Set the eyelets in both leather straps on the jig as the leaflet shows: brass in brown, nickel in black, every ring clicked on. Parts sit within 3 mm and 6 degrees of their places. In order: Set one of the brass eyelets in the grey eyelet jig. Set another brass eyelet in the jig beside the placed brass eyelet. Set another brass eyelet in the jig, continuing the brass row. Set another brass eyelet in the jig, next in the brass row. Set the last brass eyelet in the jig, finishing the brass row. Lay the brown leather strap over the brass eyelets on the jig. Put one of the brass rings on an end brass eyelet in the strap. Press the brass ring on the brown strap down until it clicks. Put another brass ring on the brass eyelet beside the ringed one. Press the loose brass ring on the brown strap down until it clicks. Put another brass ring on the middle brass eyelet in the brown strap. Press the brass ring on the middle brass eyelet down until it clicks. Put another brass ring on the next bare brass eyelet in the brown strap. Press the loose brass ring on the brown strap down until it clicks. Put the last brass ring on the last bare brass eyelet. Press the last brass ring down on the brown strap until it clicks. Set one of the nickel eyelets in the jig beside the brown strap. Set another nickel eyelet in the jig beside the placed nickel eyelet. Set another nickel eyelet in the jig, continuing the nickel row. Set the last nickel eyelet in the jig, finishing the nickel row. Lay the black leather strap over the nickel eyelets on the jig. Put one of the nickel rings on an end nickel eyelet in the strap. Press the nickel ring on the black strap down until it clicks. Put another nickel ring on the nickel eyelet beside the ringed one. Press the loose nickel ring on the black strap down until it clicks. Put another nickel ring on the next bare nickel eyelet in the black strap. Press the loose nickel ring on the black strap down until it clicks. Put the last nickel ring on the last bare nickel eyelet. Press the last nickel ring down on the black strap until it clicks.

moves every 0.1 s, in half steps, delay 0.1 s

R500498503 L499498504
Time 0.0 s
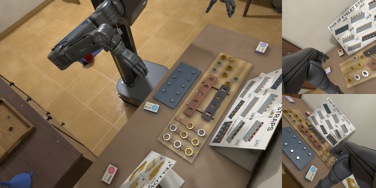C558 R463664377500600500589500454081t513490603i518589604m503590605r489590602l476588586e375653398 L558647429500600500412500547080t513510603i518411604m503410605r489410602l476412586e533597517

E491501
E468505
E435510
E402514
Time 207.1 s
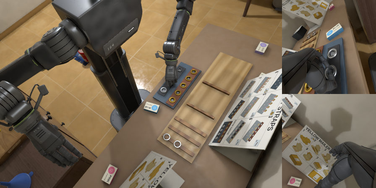C558 R422627284500600500573500432081t513490603i518589604m503590605r489590602l476588586e342615326 L497725395500600500514500599008t514475591i515446591m505463563r492466556l482468550e529651481

L499514503
L499516503t500501501i499498501
L499518503t500503501i499496501
L499520503t500504501i499496502
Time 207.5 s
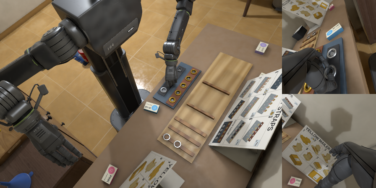C558 R421627284500600500573500432081t513490603i518589604m503590605r489590602l476588586e342615326 L497725395499600499514501599008t514476589i515446590m505463563r492466556l482468550e529651480

L499520503t501504502i499495503
L499522503t501504503
Lt501504504
L500522504t500501503i499498503
Lt501495501i500504501m500500498r500500498l500499498
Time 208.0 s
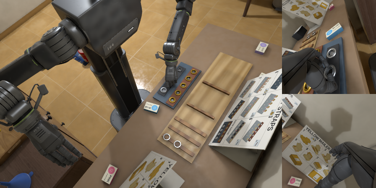C558 R421627284500600500573500432081t513490603i518589604m503590605r489590602l476588586e342615326 L497726395499600499514501599009t514477588i515446589m505463563r492466556l482468550e529651480

Lt502489498i502509498m500500497l501500498
Lt502487497i502511497r500500497
Lt502490498m500500497l501500498
L501516504t501496501i500503501r500500498
L502504506t500502503i499499503m500500499r500500499
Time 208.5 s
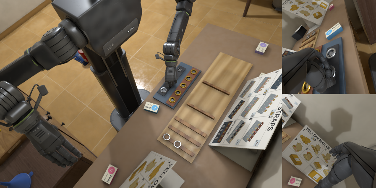C558 R421627284500600500573500432081t513490603i518589604m503590605r489590602l476588586e342615326 L497727394499600499514501599000t515468585i517452585m505463559r492466553l483467548e529652480

L502490506t500509506i498490506m500500502r500500502l500500501
L502476506t499514506i497487507m500501503r500499503l500500503
L501464502t500509505i498492506m500501503
L498442488t499510502i498492502m500500502r500500502
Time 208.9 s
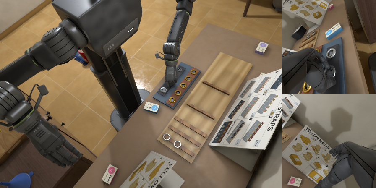C558 R422627284500600500573500432081t513490603i518589604m503590605r489590602l476588586e342615326 L497725395499600500514500599004t515472589i515448590m505463560r492466554l482467548e529651480

L497426469t499511501i499490500l500500501
L493428430t499511500i499490500
L489444393t499507499m500500501
L484466363
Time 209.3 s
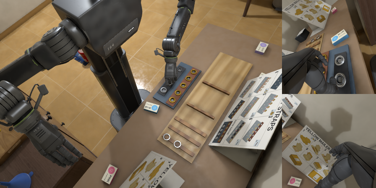C558 R422627284500600500573500432081t513490603i518589604m503590605r489590602l476588586e342615326 L497715390500600500514500599022t514485591i513436592m505463562r492466556l482467550e531650478

L483482348
L482492344i500499499e489564348
L481498343e484550346
L481500343e478536346
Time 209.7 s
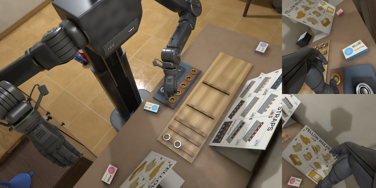C558 R422627284500600500573500432081t513490603i518589604m503590605r489590602l476588586e342615326 L494711367499600501514500599026t513488590i513434592m505464563r492466556l482467550e531662457

L482502344e468524349
L482506346e462514354
L484514350e456504361
L486524366e454498378
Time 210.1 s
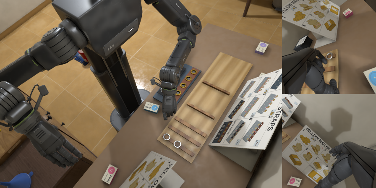C558 R422627284500600500573500432081t513490603i518589604m503590605r489590602l476588586e342615326 L492711344499600501514499599027t513488590i513433591m505464563r492466556l482467550e526667432

L488534389e453496400
L491544426e460498434
L496546461
L499536485
